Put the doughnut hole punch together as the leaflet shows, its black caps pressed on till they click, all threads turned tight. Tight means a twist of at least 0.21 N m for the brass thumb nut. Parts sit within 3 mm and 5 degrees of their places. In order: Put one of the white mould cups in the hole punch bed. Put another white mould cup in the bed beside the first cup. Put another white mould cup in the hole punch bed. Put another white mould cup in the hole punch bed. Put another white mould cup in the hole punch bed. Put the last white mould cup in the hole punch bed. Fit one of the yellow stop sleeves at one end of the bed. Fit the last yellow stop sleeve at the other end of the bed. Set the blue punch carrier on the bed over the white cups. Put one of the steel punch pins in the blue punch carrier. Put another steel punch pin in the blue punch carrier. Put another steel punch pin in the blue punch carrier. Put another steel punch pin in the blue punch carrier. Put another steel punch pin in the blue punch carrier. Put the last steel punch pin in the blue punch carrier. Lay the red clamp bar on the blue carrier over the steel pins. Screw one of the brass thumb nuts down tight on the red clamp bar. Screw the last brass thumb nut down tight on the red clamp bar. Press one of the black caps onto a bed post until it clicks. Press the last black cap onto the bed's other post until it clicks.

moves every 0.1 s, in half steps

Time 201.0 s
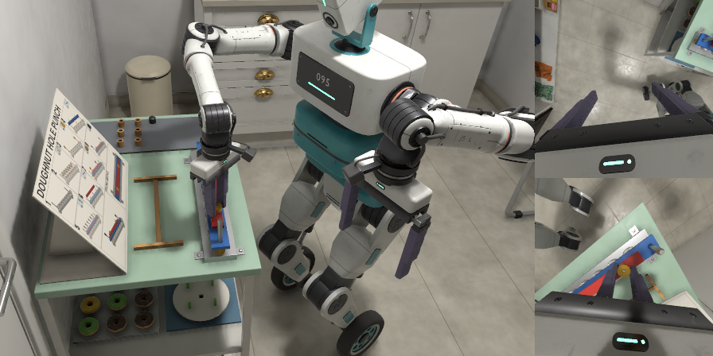C540 R480719486500600500436500423029e464643559 L557667410500600500438500578128e619624444

R499502498498608501500
R499502498498608501500
R498502496500606500500
R498502496500606500500
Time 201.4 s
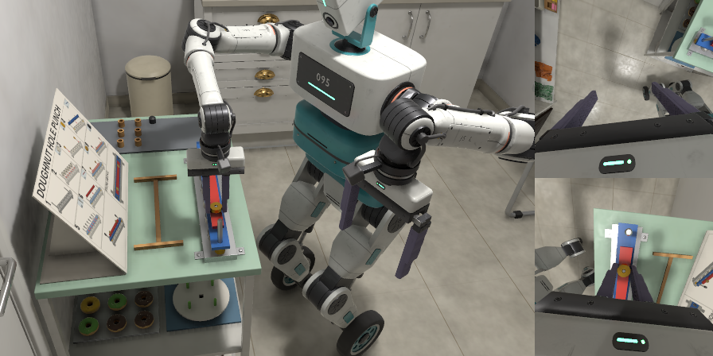C540 R480719486501600501400501495029e464641559 L557667410500600500438500578128e619624444

R498500496498608501500
R498500496499608503500e508478498
R498502496499608503500
R498500496499608503500
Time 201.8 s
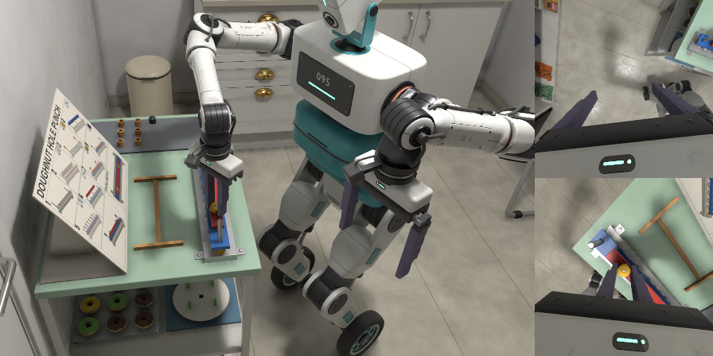C540 R480719486500600500429500570029e466637558 L557667410500600500438500578128e619624444

R497500499498608501500
R497500499498608501500
R497500499500608500500
R499500498500608500500e515476495
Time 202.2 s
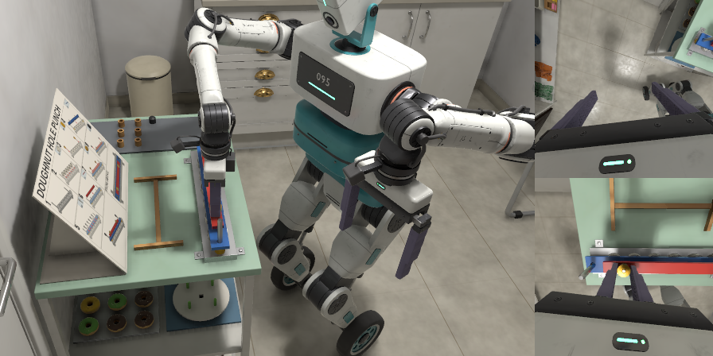C540 R480719486500600500504500600029e467634558 L557667410500600500438500578128e619624444

R499500498500608500500
R499502498501608502500
R500502500501608502500
R500500500500600500510
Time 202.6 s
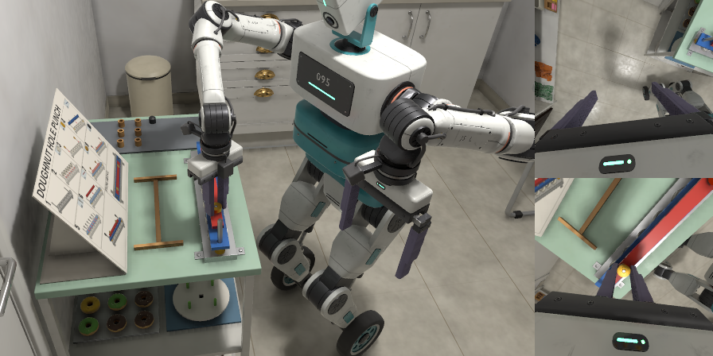C540 R480719486500600500576500565029e471629557 L557667410500600500438500578128e619624444

R500500500500562500509
hold
hold
R498500501500492500500
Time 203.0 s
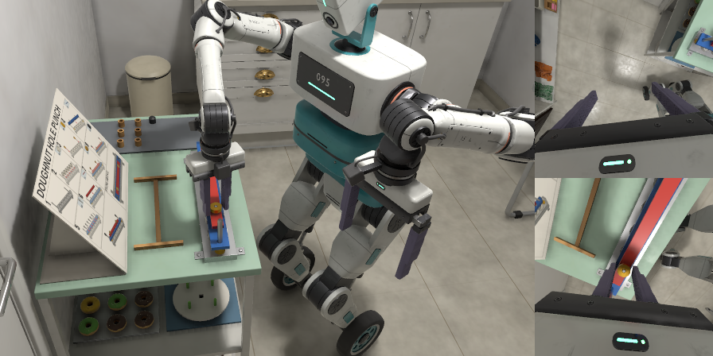C540 R480719486500600500586500551038e472627557 L557667410500600500438500578128e619624444

R500500500500454500500
R500502500500412500500
R500502500500396500500
R499500498500392500500
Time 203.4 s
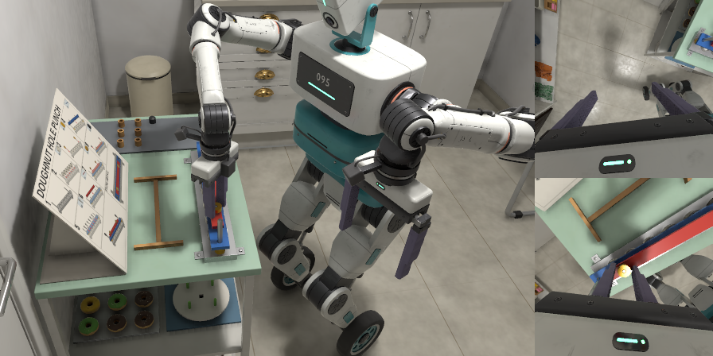C540 R480719486500600500538500593038e469631558 L557667410500600500438500578128e619624444

R500500500500392500500
R500500500500392500500
R499500498500392500500
R499500498500392500500
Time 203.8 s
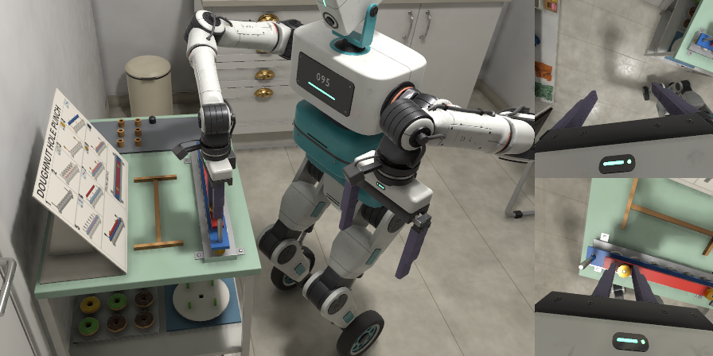C540 R480719486500600500456500590038e467635558 L557667410500600500438500578128e619624444

R500500500500392500500
R502500499500392500500
R502500499500392500500
R500500500500392500500e496508502
